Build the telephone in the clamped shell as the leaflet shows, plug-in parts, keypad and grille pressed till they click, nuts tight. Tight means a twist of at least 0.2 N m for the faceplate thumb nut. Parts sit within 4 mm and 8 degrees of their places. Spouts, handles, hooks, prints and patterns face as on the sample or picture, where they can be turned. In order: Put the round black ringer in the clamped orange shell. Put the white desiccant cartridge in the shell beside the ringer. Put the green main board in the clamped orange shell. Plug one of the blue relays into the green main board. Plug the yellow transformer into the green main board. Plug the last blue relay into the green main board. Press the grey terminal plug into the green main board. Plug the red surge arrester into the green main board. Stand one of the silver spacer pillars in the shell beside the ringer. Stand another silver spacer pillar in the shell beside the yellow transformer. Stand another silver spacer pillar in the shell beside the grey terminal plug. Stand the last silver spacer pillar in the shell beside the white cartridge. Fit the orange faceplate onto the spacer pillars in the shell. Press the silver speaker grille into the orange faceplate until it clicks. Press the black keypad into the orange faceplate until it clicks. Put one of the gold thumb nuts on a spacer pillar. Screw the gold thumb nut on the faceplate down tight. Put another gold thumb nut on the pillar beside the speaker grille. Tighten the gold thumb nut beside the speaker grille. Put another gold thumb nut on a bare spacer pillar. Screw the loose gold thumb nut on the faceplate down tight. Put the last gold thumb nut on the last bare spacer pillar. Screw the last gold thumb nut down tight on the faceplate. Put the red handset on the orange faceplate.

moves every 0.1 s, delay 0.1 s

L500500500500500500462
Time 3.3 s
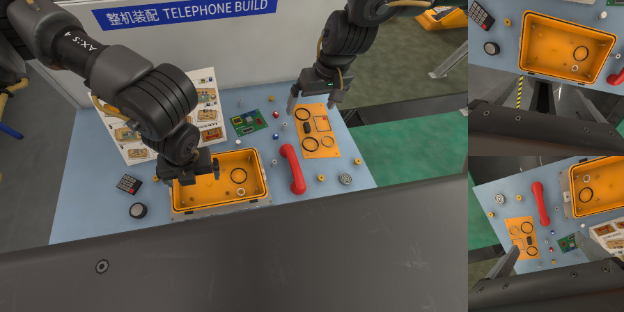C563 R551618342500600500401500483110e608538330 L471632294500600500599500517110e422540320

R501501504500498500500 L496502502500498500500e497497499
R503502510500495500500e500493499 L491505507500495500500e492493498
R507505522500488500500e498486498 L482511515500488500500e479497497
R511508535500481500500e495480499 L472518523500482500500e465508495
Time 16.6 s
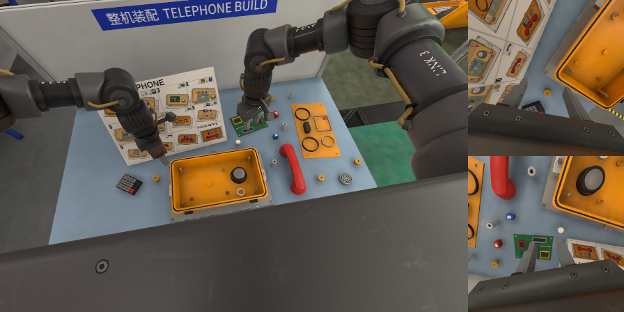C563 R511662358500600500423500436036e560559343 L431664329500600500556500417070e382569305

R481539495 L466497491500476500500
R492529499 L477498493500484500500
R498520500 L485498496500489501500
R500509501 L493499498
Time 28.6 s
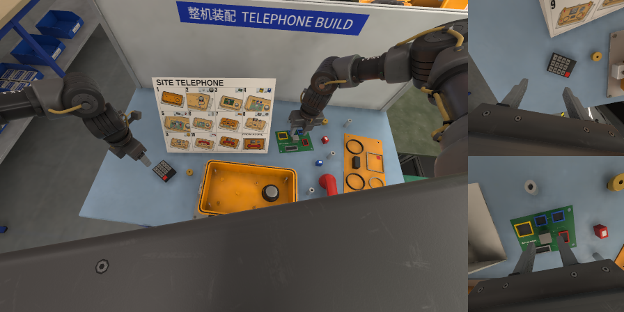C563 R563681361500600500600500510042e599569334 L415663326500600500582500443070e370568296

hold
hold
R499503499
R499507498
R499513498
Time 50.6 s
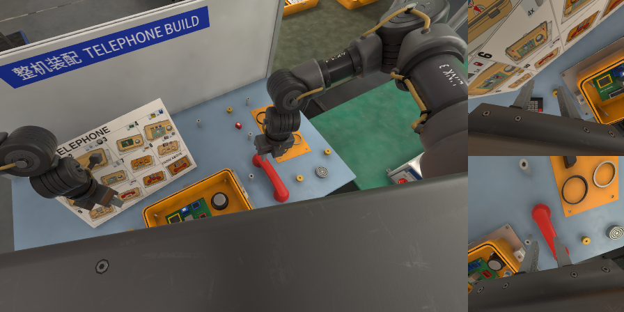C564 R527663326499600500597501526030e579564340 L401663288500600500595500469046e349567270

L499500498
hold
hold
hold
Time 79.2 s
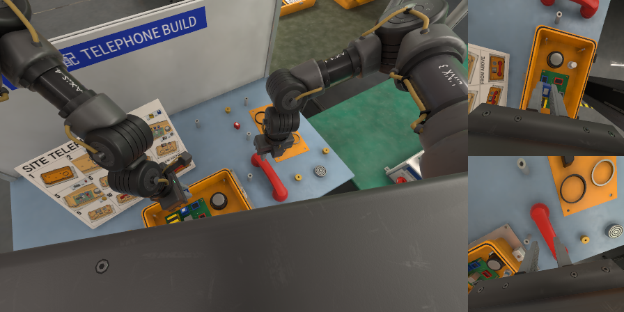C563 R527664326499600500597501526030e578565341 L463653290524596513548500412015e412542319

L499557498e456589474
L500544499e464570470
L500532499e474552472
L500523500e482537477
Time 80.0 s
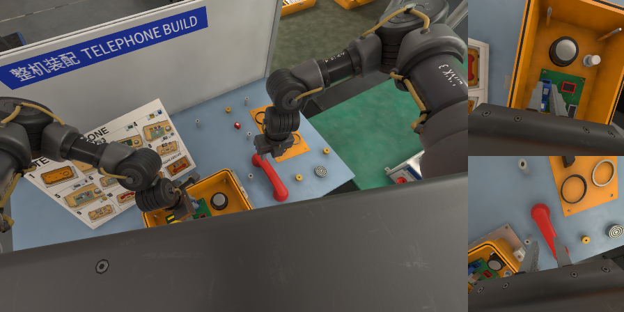C563 R527663326500600500597500526030e579564341 L463678290525596513548500412015e391587304

L500500500
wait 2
L501501500500501500500
L502502500500502500500
L502505500500503501500
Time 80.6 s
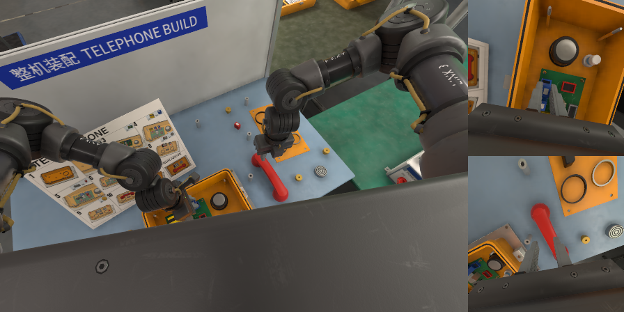C563 R527663326500600500597500526030e579564341 L464678290525596513547500412015e391587304

L502507500500503501500
L501507500
L500506499
L500508500
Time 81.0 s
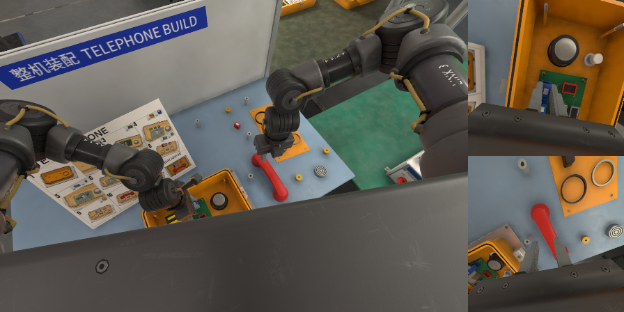C563 R527663326500600500597500526030e579564341 L464681290524596512544500410015e392589304

L500510500
L500510500
L500512500
hold
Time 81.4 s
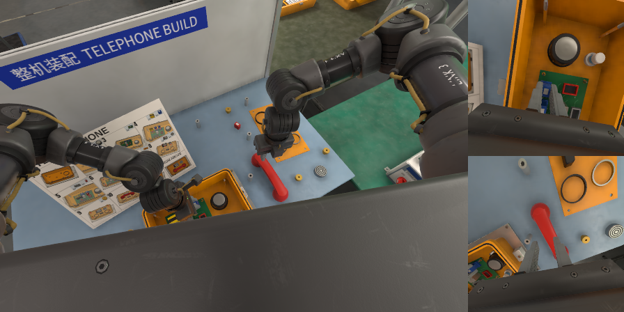C563 R527663327500600500597500526030e579564341 L464682290525596513544501410015e391590304

hold
L500507500
L500504500
L500503500
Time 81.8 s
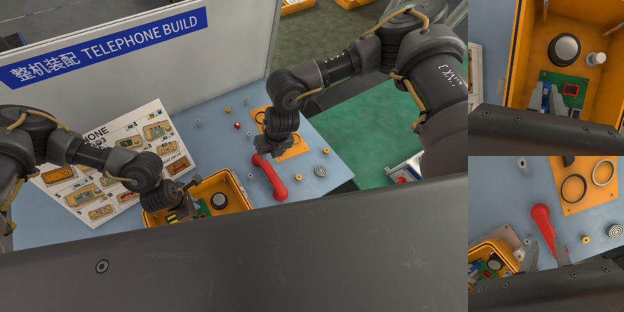C563 R527663326500600500597500526030e579564341 L464682290525596513544500410015e391590303

hold
hold
L500507500
L500511500
L500514500
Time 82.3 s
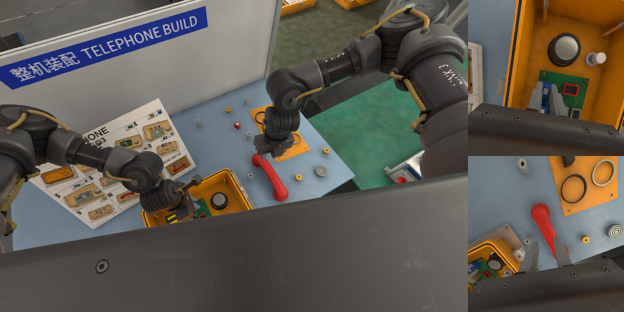C563 R527663327500600500597500526030e579564341 L464682290525596513544500410015e391590303

L500517500
hold
L500514500499500500500
L500509500
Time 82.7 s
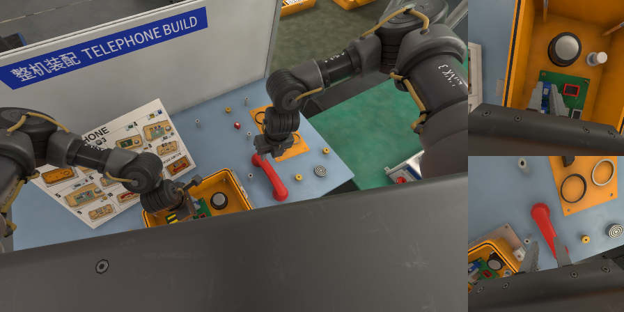C563 R527663327499600500597500526030e579564341 L464683290525596513544501410015e391591303

L500504500
L500502500
L500500500
hold
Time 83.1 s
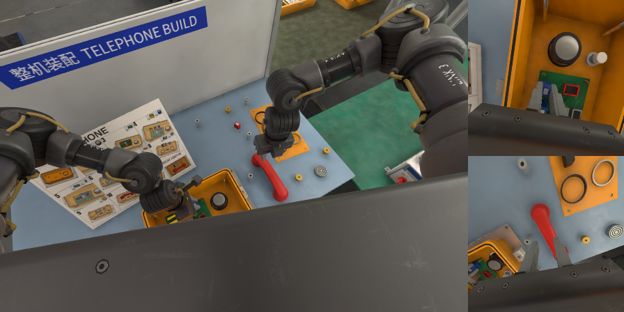C563 R527663326500600500597500526030e579564341 L464683290525596513544500410015e391591302

hold
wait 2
L500500500500500500515
hold
hold
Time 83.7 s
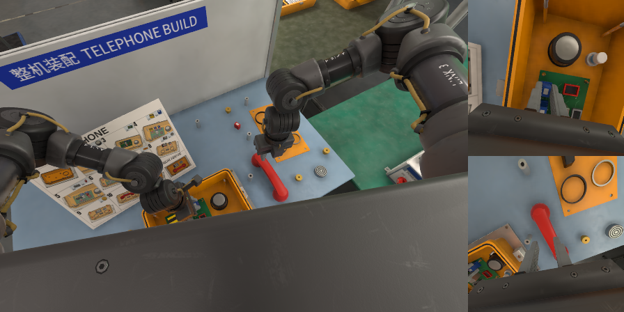C563 R527663326500600500597500526030e579564341 L464683290525596513544500410030e391591302

hold
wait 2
R502496502 L500492500e504491507
R505491506 L500481500e506483511
R514490518 L500464500
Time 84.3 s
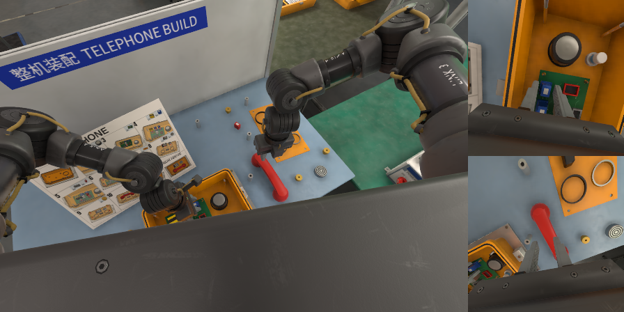C563 R527663327500600500597500526030e579564341 L464682290525596513544500410030e391590303

R523493529 L501451500
R531497537 L501438500
R531499538500499500500 L501435501e524432527
R525501531 L499441503499499501500
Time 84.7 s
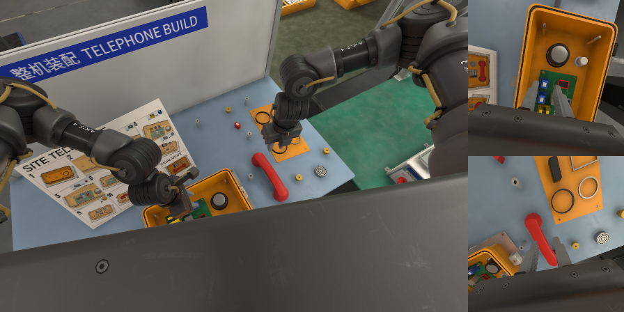C563 R535660336500600500597500526030e588560339 L464665290525596513544500410030e395575310

R517503520 L497454506499498501500
R511503513 L496462507499497500500e507448506
R507503511 L494463513500495500500e509429501
R504506507 L488457526500491500500e499421491
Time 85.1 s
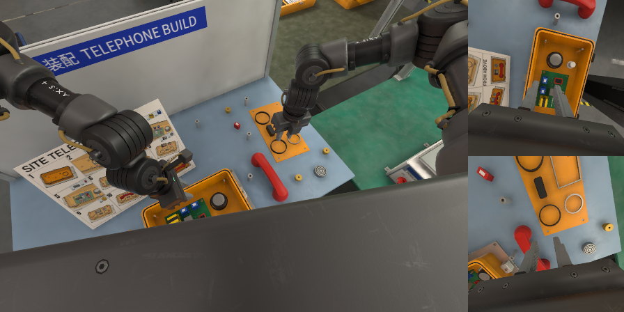C563 R543660346500600500596500527030e594559337 L463642292524596513547500412030e402544316

R503508503 L483453541500485500500
R502508499 L476458550500480500500
L469465556500477500500
L462474558500475500500
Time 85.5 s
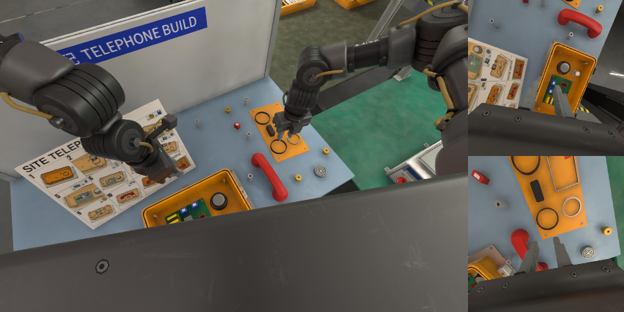C563 R544664347500600500596500527030e593561337 L456627308521596518565500424030e390522307

L458479558500473500500e471482475
L455484555500471500500e472494479
L450487553501469501500e473505483
L444491548501468501500e474508485
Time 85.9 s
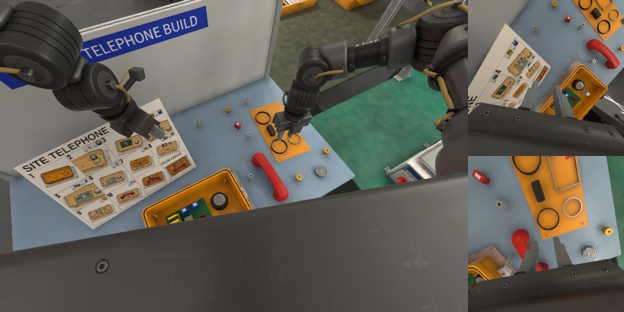C563 R544663347500600500596500527030e594560337 L440618330513596524588500452030e379519299

L439495542500467500500e475513486
L434498536500466500500e476515486
L431501528500466500500e476518485
L429504520501467501500e476519484
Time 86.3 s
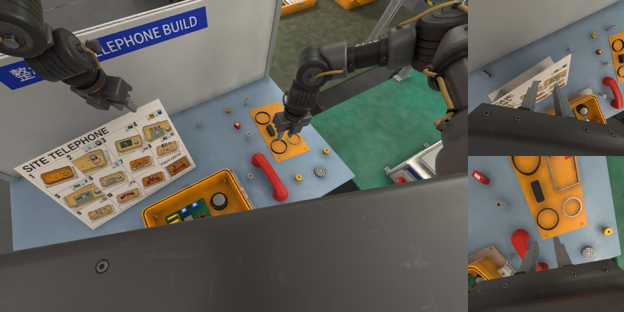C563 R544663347500600500596500527030e594561337 L419617344503596527599500489030e372523294

L428506513501468501500
L427510506500469501500
L427514500500470501500
L429519493500471501500e478525481
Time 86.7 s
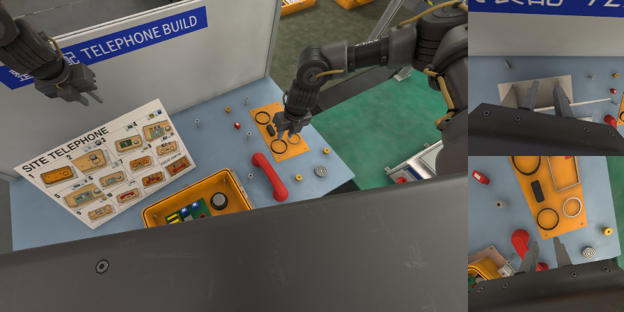C563 R544663347500600500596500527030e594560337 L388619350490596525593500536030e361531286

L431523489501472501500e480525482
L434530485500475501500
L439536484500478501500e484530483
R500500500 L447546484500481501500
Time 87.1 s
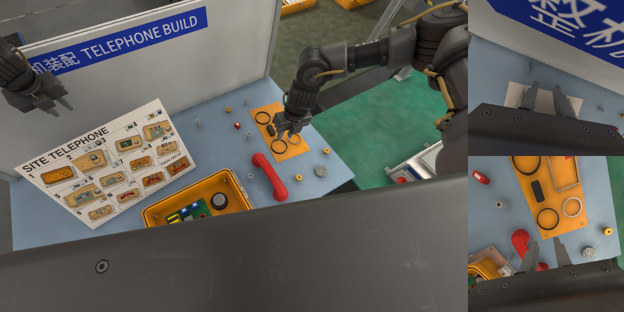C563 R544663347500600500596500527030e594561337 L362629346482596520575501567030e354541279

L458555486501485500500
Re501500500 L473563490501490500500e498543497
L485567494
L495567498500498501500
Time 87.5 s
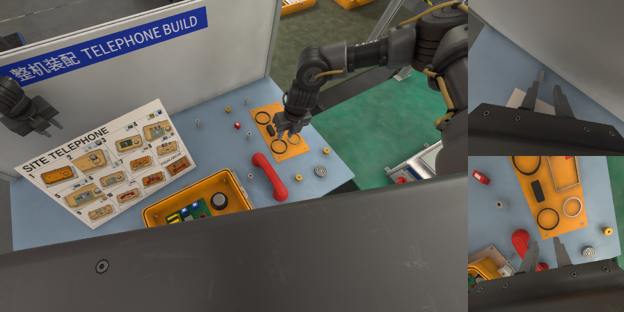C563 R544663347500600500596500527030e594561337 L347651341478596516561500580030e353557278

L500561500
L503552501
L503542501
L502529501
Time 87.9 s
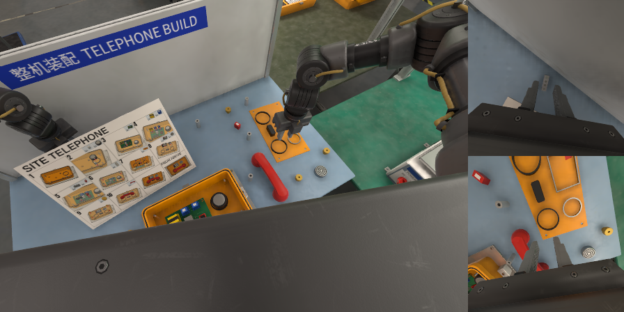C563 R544663347500600500596500527030e594561337 L346671341477596515560501580030e356568281

L501519500
L501509500
hold
hold
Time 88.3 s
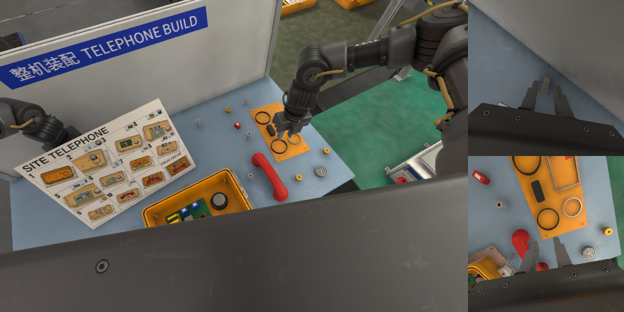C563 R544663347500600500596500527030e594561337 L346680341477596516560501580030e359574282

hold
hold
L500505501
L500511502501500499500
L500519502
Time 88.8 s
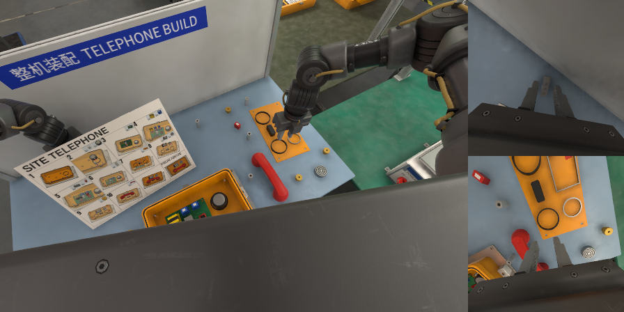C563 R544663347500600500596500527030e594561337 L346682341478596516560500580030e359575283

L500522501
L501519501
L500513500
hold
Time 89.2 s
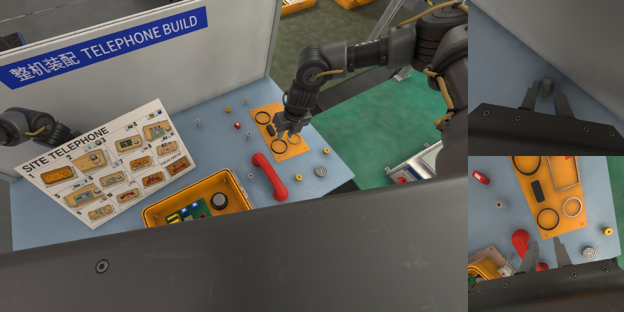C563 R544663347500600500596500527030e594561337 L346689342478596517560500580030e362580283

hold
hold
L500500500500500500470
hold
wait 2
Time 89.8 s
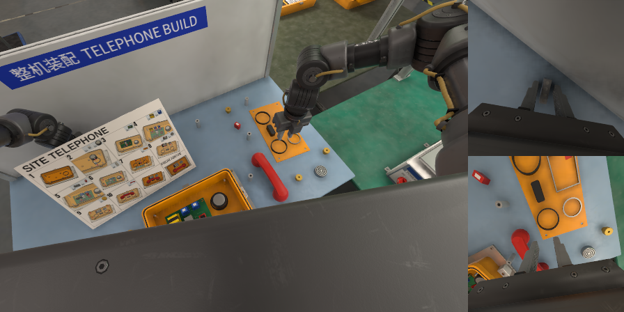C563 R544663347500600500596500527030e594561337 L346690342478596517560500580022e363581284

hold
hold
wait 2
L500491499
L500481499
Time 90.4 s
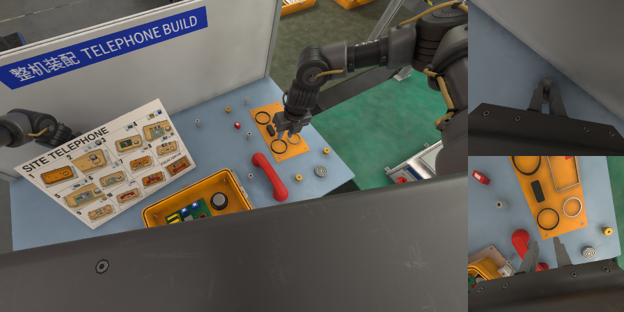C563 R544663347500600500596500527030e594561337 L346689341478596517560500580013e362581284

L500465500
L500453500
L501440500
L501432500e482459487
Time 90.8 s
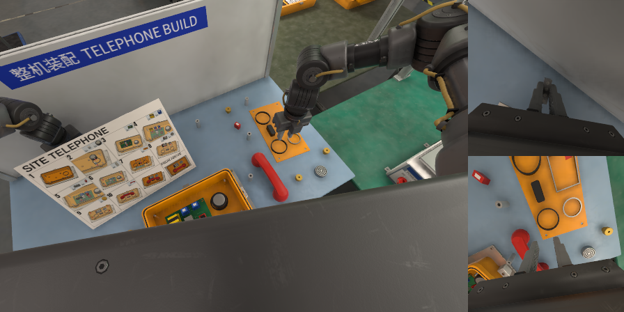C563 R544663347500600500596500527030e594561337 L346675342478596517560499580013e358574281

L502429499500501500500e484457487
L505429498500502500500e488460489
L511430497499505500500e489462487
L518431495499509500500e492465488
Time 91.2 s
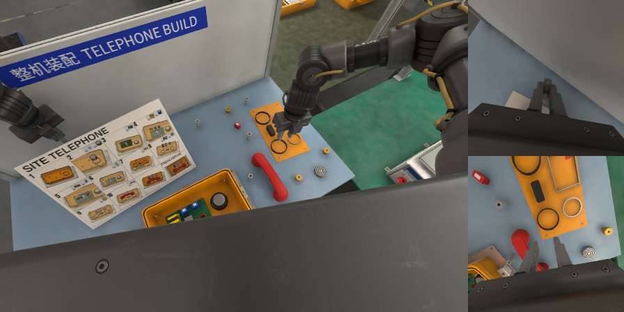C563 R544664347500600500596500527030e594561337 L347649341478596518562499579013e351558275

L529437491499514500500e493469487
L539441489499519500500e495468488
L549452486499524500500e498467491
L557462483499528500500e501466494
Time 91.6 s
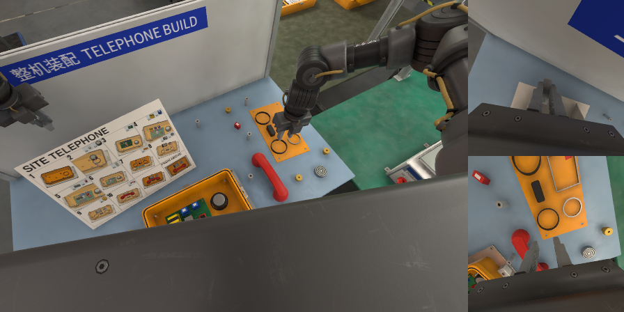C563 R544663347500600500596500527030e594561337 L362622337483596523579499561013e348542269

L565473481499532500500e503472498
L569481480499534500500e505481504
L572490479499535499500e507490510
L571497478499535499500e511492516
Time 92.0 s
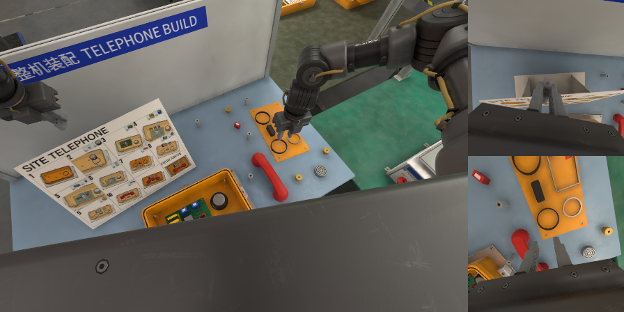C563 R544663347500600500596500527030e594561337 L383614331492596527596500528013e349535269

L572503478499536499500
L572507478499536500500
L571512478499535500500
L569519478499534499500
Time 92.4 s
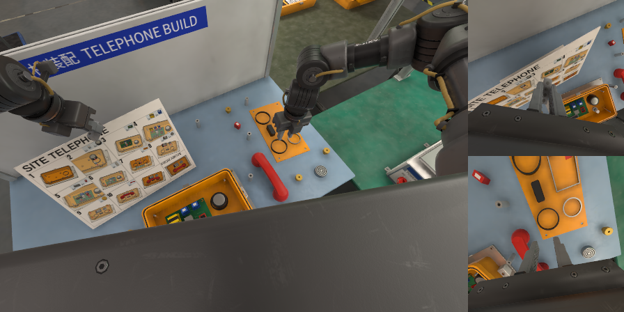C563 R544663347500600500596500527030e594560337 L414616322506596527597501477013e356533281

L565530479499531499500
L557540481500528499500e532529541
L543553485500522499500
L528561490500515499500
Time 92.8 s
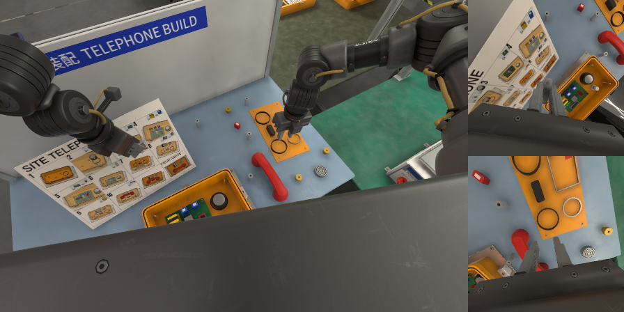C563 R544663347500600500596500527030e594561337 L435630314515596523582500442013e367543296

L514565494
L505562497
L500553499500500500500
L499544500
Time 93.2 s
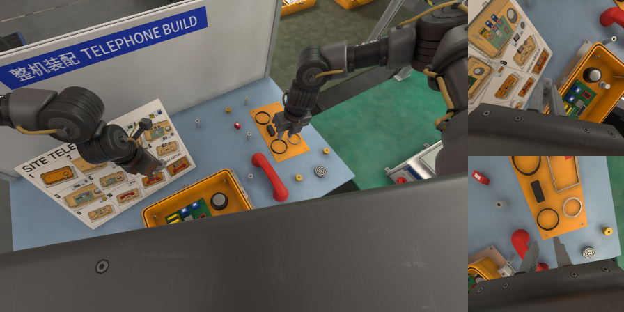C563 R544663347500600500596500527030e594561337 L440654313518596521578499437013e370565297

L499530500
L499520500
L499510500
hold
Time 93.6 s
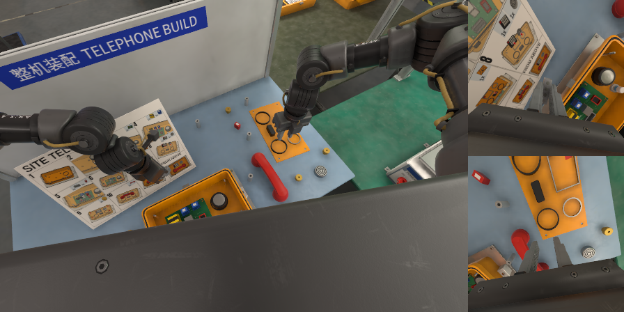C563 R544663347500600500596500527030e594561337 L439663313517596521578500437013e369572295

hold
L500500500
hold
B500500503
B498500512
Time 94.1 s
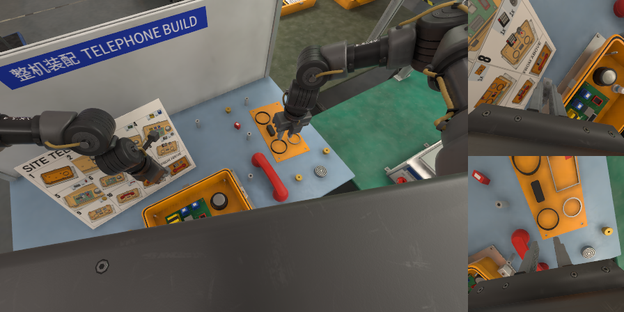C563 R544663347500600500596500527030e594561337 L439663313517596521578500437013e369572294

B496500526
R498499499 B494500540
L498500498 B493500552
B492500562
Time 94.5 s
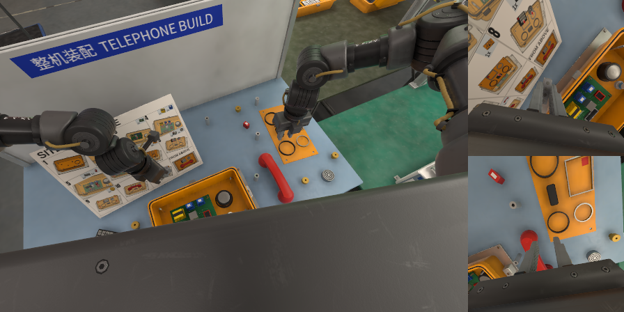C563 R543663347500600500596500527030e594561337 L439663313517596521578500437013e369572294

R499500500 B490499570
L499499499 B489499575
B489499577
R500499499 B489499577
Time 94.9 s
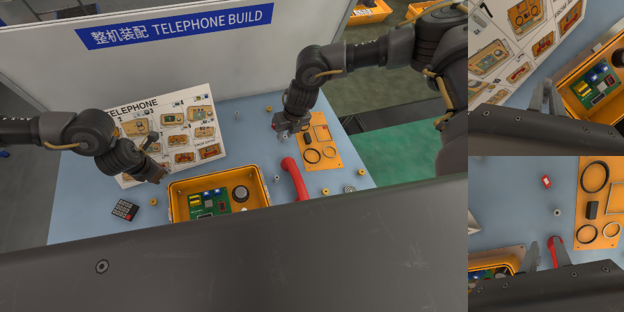C563 R543663347500600500596500527030e597561334 L439663313517596521578500437013e371573298

B489499574
B490499569
L501500500 B492499562
B493499552
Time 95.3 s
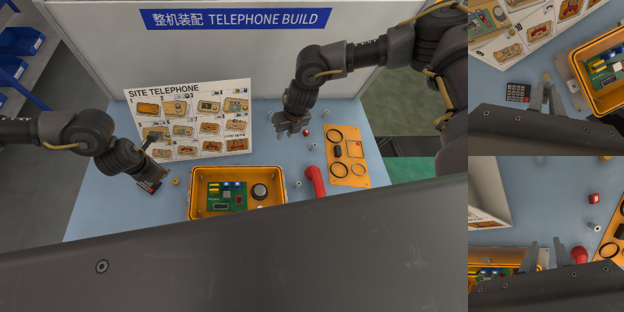C563 R543663347500600500596500527030e594561337 L439663313517596521578500437013e369572294

B494500540
R501500500 L501500501 B496500526
R502500500 L502500501 B498500513
R503500500
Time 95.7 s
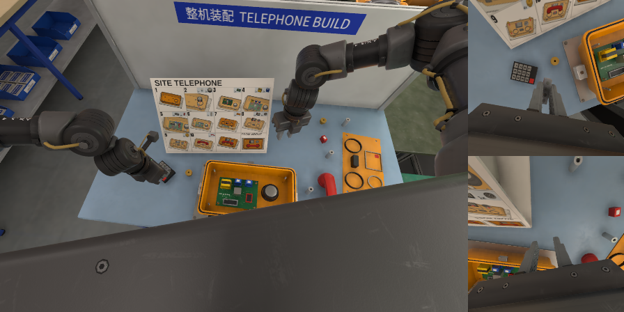C563 R544663348500600500596500527030e595561337 L439663313517596521578500437013e370573295

L502500501
hold
hold
hold
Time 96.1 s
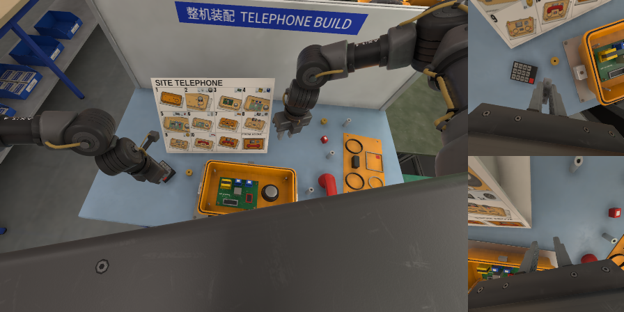C563 R544663347500600500596500527030e594561337 L439663313517596521578500437013e369573294

L507500497500504500500
L517500494500509500500
L534500488500517500500
L548501483500524500500
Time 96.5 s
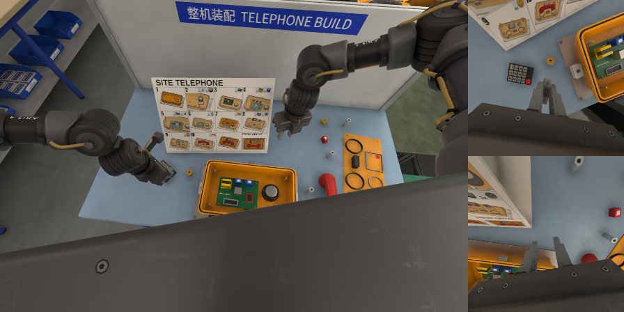C563 R544663347500600500596500527030e594561337 L445663311520596519571500429013e374574298

L560501478500531500500
L567501476500534500500e558509533
L570501475500536500500e564508532
L569504474500536500500e568509527
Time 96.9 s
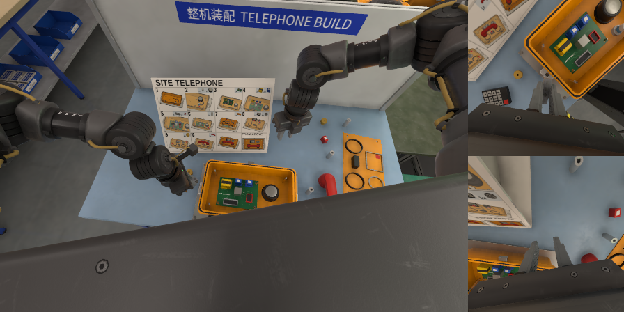C563 R544663347500600500596500527030e594561337 L470664302526596509534500406013e395578310

L564510475500534500500e565514518
L557517478500530499500e557517510
L542524484500522499500e542522501
L526527490500514499500
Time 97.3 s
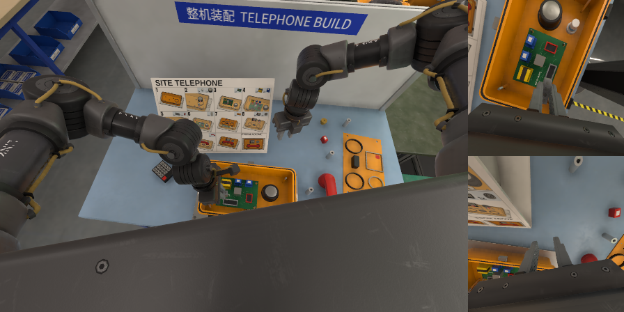C563 R544663347500600500596500527030e594561337 L490668294527596499497500400013e413582314

L511524495
L503518498501502500500
L500511500
L500506500500500500500
